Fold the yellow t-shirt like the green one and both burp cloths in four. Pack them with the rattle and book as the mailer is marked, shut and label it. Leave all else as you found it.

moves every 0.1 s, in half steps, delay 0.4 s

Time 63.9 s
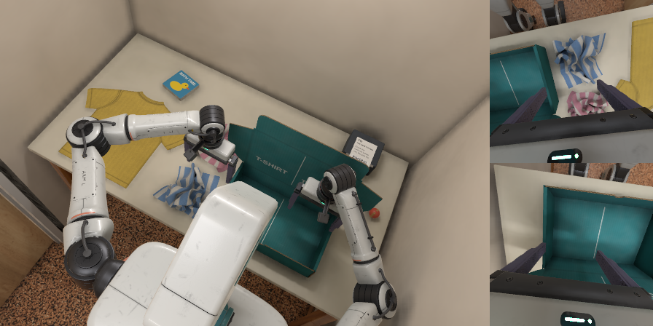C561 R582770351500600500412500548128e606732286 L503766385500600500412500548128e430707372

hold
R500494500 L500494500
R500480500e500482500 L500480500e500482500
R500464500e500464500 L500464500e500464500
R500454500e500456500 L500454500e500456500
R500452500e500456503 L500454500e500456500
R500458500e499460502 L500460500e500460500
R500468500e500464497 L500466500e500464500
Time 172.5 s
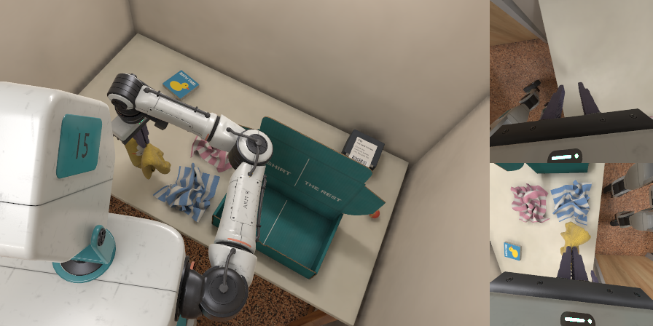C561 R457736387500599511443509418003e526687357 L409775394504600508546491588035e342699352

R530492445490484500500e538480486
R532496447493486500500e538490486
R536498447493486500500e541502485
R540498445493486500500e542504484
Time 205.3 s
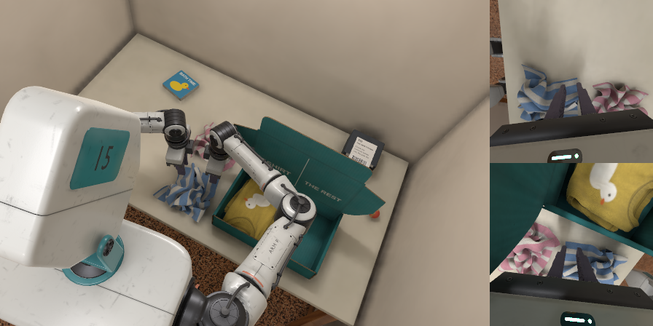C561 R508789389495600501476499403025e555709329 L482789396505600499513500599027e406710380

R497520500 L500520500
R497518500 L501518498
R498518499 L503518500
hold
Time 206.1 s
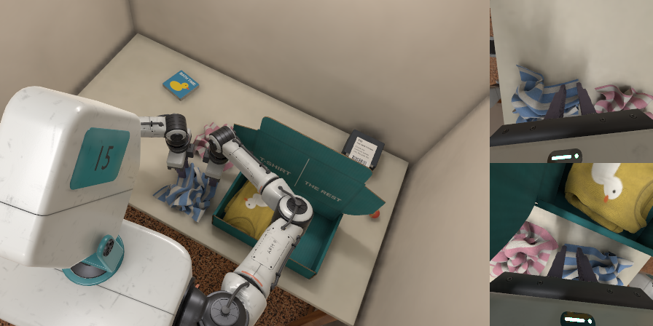C561 R508795389495600501476500403025e554712329 L482795396505600499514500599027e407713379

L498506499500500500497
hold
R500506500500498500497 L500506500
hold
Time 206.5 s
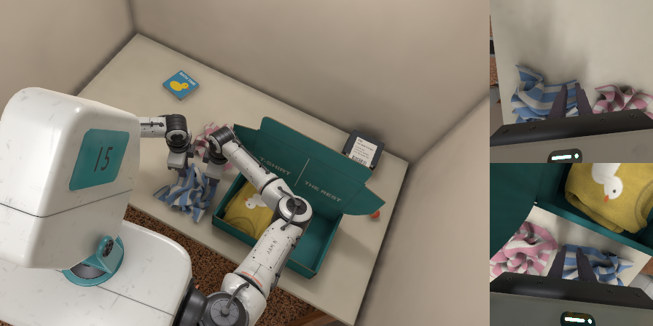C561 R508795389495600501476500403025e553712329 L482795396505600499514500599020e407713379

R501506498500500500495 L498506499500500500495
R500506497 L500506497
R498506496500500500495 L499506494500500500495
R499506494 L498506493
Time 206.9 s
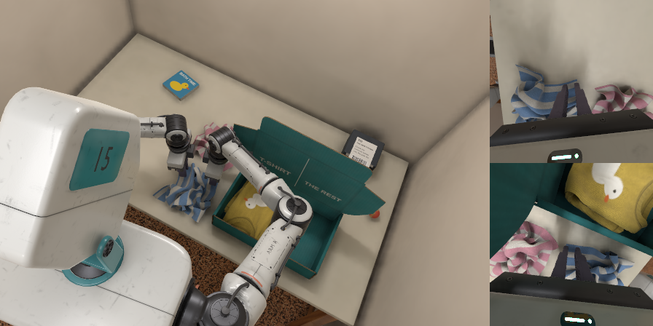C561 R508795389495600501477500403017e553712329 L482795396505600500514500599017e407713379

R499506494499500502495 L498506496497500500495
R500506493 L498506493
L499506494500500500500
R501506496
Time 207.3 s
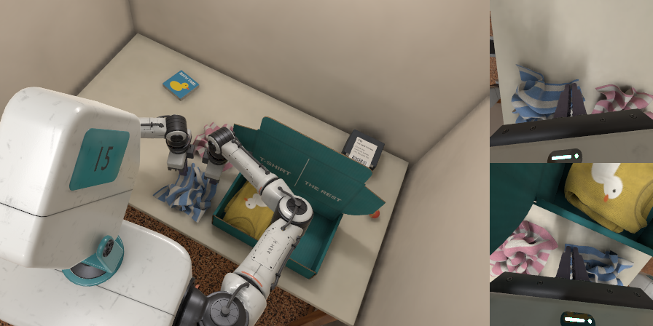C561 R508795389495600502476500403005e554712329 L482795395505600500514499599005e407713379

hold
hold
hold
hold
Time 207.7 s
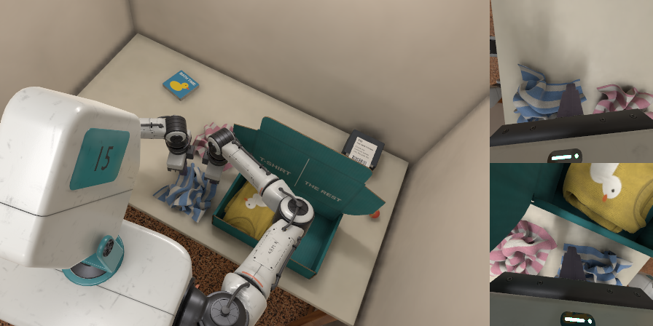C561 R507795388495600502477500403000e554712328 L482795395505600500513500599000e407714379

R500496497 L498496499
R501488496498500499540 L497488498499500502540
R502484494499500494540 L495484496501504506540
R500486490499500492540 L494486495500506510540
R499492487498500493540 L494490495500504507540
R501496488498500496521 L492496494500502503500
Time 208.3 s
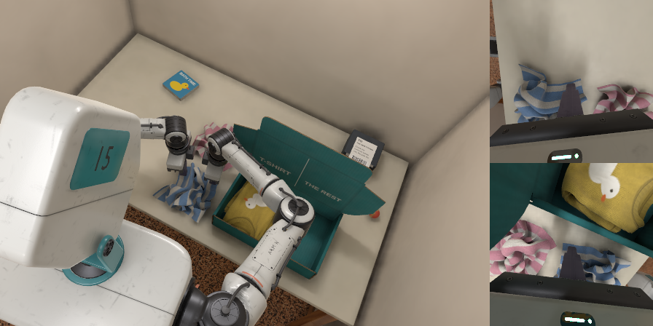C561 R507794388495600501477500403000e555712328 L482794394505600499514500599000e406714379

R500498493
R500502497 L498502499
L500504500
R500504500 L500506500
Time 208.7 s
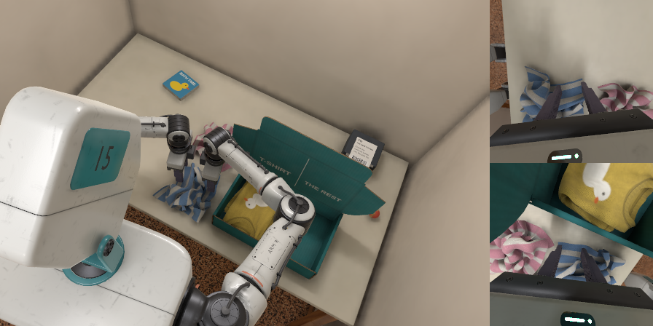C561 R508792385500600500477500403050e555710329 L480791393500600500517500599050e407712379

hold
R500502500
hold
hold
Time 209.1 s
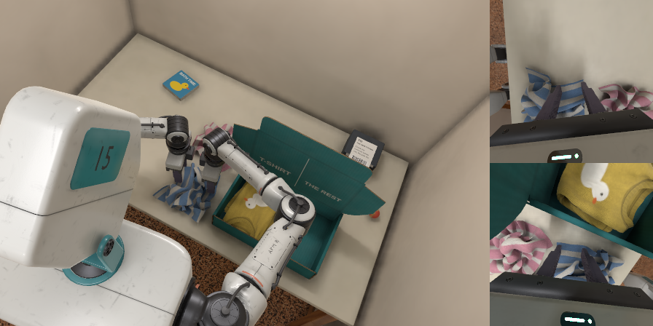C561 R508792385500600500477500403050e555710329 L480792393500600500517500599050e407712379

R500508503 L504508498
R502516507 L507514498e508500499
R502516507 L506514499
R501510506 L504510501
hold
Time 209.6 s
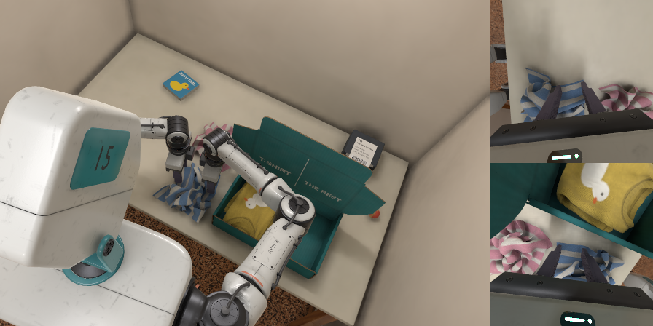C561 R508792385500600500477500403050e555710329 L480792393500600500517500599050e407712379

hold
R500504500500500500495 L500504500500500500495
hold
hold
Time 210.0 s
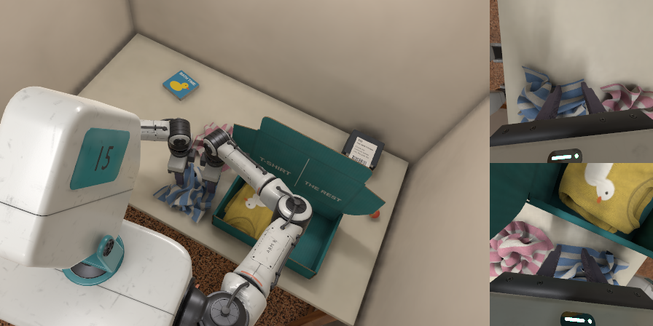C561 R508795386500600500477500403050e553712329 L481795393500600500517500599050e409712379

hold
hold
R500504500500500500497
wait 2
R500504500500500500497 L500504500500500500495
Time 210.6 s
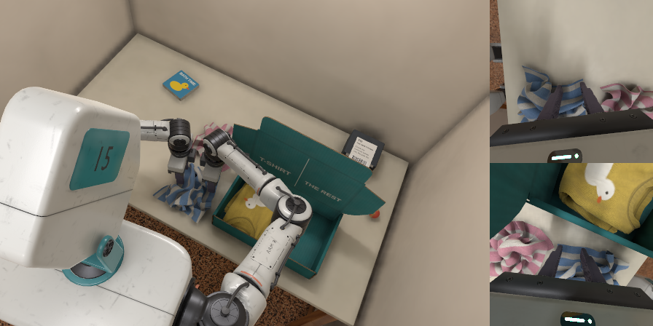C561 R508795386500600500477500403045e553712329 L481795393500600500517500599045e409712379

hold
hold
hold
hold
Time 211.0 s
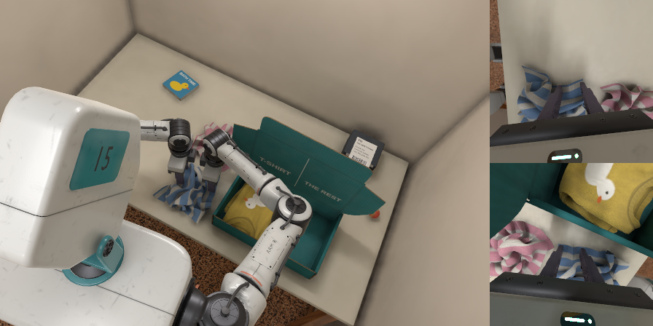C561 R508795386500600500477500403042e553712329 L481795393500600500517500599045e409712379

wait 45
R500504500500500500495 L499504502500500500495
hold
hold
hold
hold
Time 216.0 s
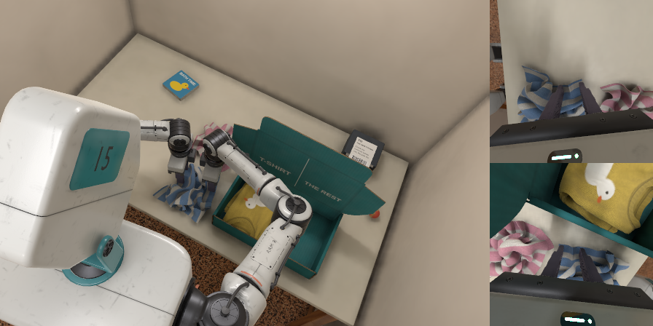C561 R508795386500600500477500403039e553712329 L481795393500600500517500599040e409712379

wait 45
R501504498499500502495 L500504500500500500495
hold
hold
hold
hold
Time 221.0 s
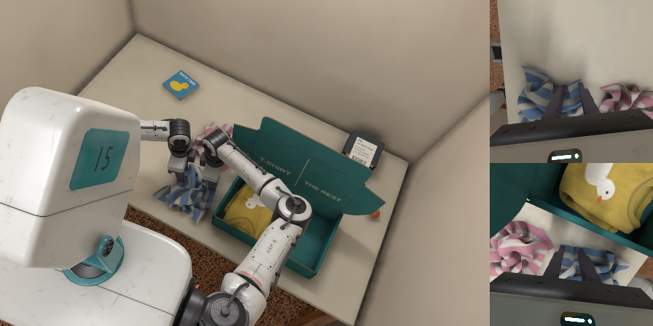C561 R508795386500600500477500403035e553712329 L481795393500600500517500599035e409712379

hold
hold
hold
hold
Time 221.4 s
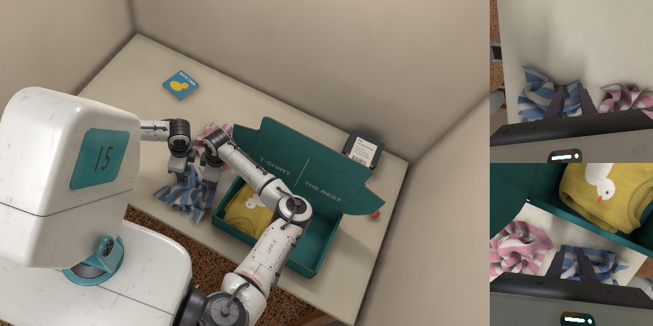C561 R508795386500600500477500403030e554712329 L481795393500600500517500599030e409712379

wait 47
R500504500500502500493 L499504502500500500493
hold
hold
R501504498500500500504 L500504500500500500504
hold
hold
R500504500498500499497 L500504500500500500497
hold
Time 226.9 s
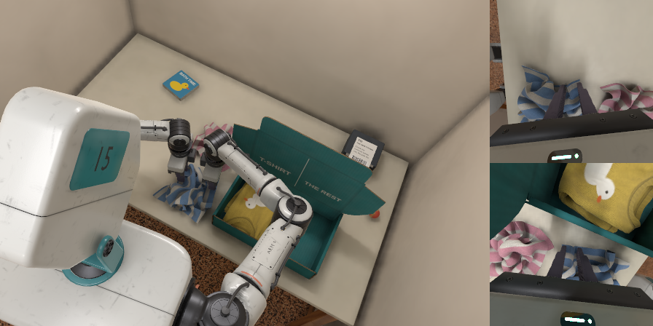C561 R508795386500600500476500403023e554712329 L481795393500600500517500599023e409712379

hold
R501504498500498500509 L500504500500500500509
hold
R503504500500500500500
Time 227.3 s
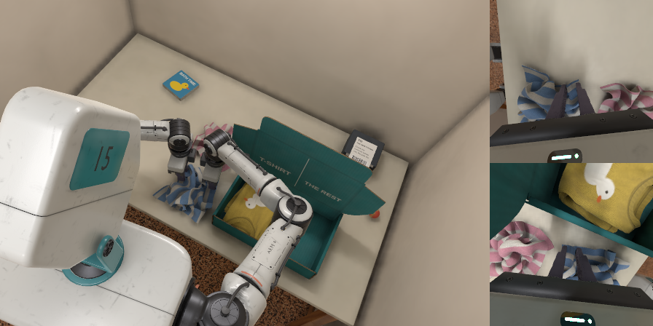C561 R508795387500600500476500403023e553712329 L481795393500600500517500599024e409712379

R503504500500500500494 L497504500500500500495
hold
hold
R500504500
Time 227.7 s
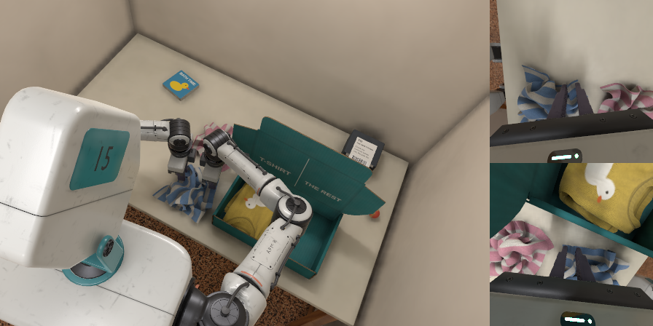C561 R508795386500600500477500403022e553712329 L481795393500600500517500599021e409712379

hold
L500504500
R501504498500500500493 L500504500499500502493
hold
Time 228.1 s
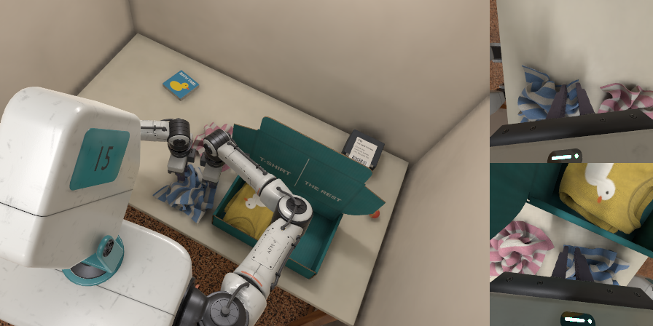C561 R508795387500600500477500403016e553712329 L481795393500600500517500599016e409712379

hold
R500504500497500500495 L499504502500500500495
R500504500497500500495
R501504498500500500500
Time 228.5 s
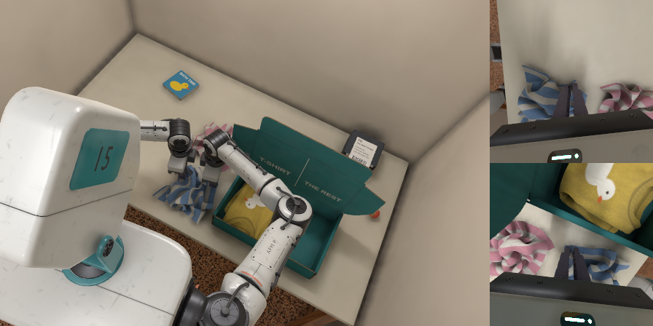C561 R508795387500600501477501403009e554712329 L481795393500600500517500599008e409712379

hold
hold
hold
hold
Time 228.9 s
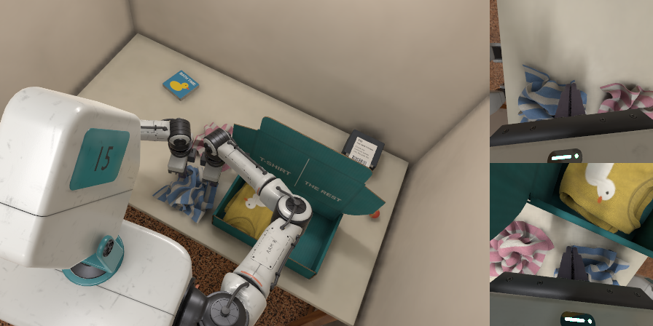C561 R508795387500600500477500403002e553712329 L481795393500600500517500599002e409712379

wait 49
R500496497500502500500 L497496500
R500486497500504500500 L496486502500502500500
R500470500500504500500 L495470504500506500500
R498456499500506500500 L491456506500506500500
R498448496500508500500e510470503 L484448508501508498500
R495444494501510498500 L479444512503512500500
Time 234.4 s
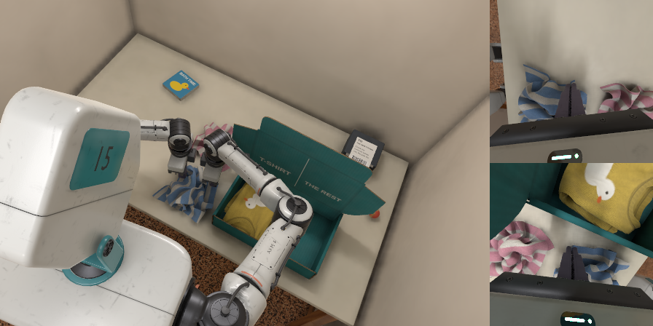C561 R508795386500600500476500403002e554712329 L481795393500600500517500599002e409712379

R494440491501510498500 L472440514502514501500
R494434491503510500500 L468434516503514500500
R496432492503510500500 L470432517503512500500
R494430491501510498500 L470432517503512500500e468460506
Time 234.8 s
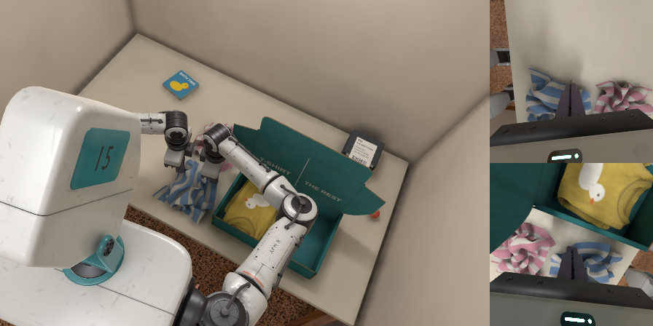C561 R508784386500600501471501404002e556705329 L478784395501600501523499597002e404706381

R496428492504510498500 L474428515503512500500e469456505
R496428495505508496500 L477428515506512499500
R498426496505508496500 L479426515507512498500
R497424498507508498500e500458503 L482424514507510498500
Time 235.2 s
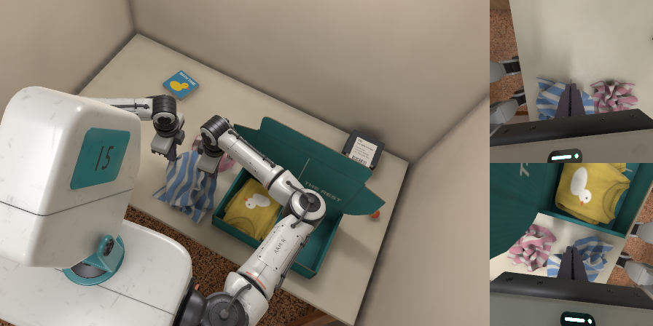C561 R506769384501600503463503407002e559699329 L472769398501600503533497594002e396699383

R498422496507508498500e501452498 L485420514507510498500
R498422496505508496500 L487422515507510498500
R498436499504506498500 L490438510504508498500
R500454500504504498500 L492454507504506498500
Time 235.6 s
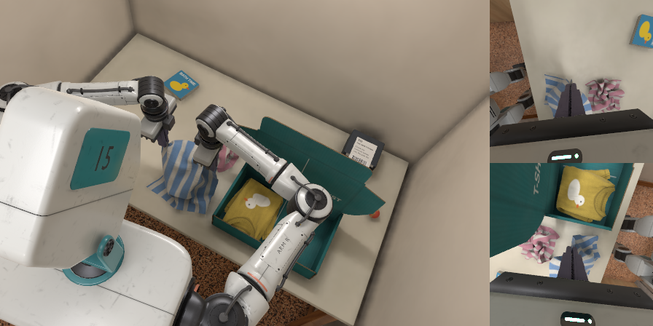C561 R506753382504600508457509410002e560691329 L467753402504600508541492591002e390690383

R501478498 L496476505
R500494500
hold
hold
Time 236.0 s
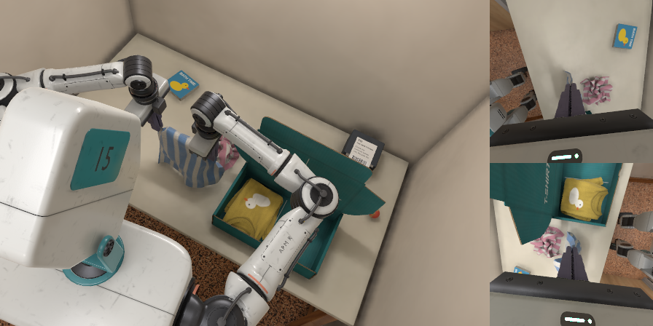C561 R505738382506599512453513413002e560684329 L464738404506599511546487588002e387685383

R500500500
hold
hold
hold
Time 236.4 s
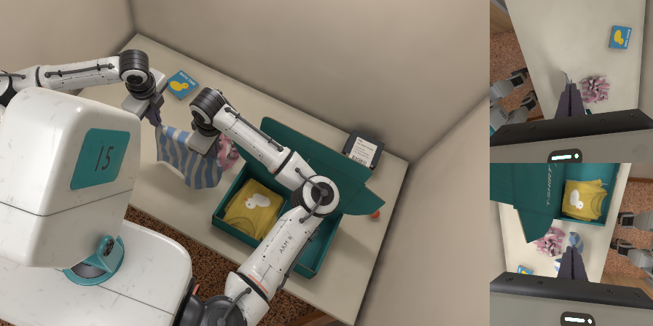C561 R505735382507599512453514413002e559682329 L464735405507599512547486587002e387684382

hold
hold
hold
hold
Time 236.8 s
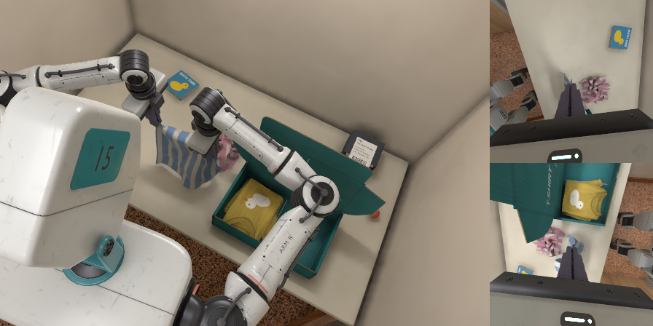C561 R505735382507599512453514413002e559682329 L464735405507599512547486587002e387684382

hold
hold
hold
hold
